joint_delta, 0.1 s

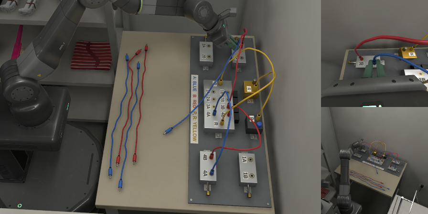R joints -24 50 60 -26 32 38, 809 209 906, 66 4 -75, 6 -100 0, 11. Torso joints 329. Base. Camera 584 -811 1948, -3 57 -82, 100 5 0

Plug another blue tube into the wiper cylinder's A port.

R508537483464453525489 B500500500
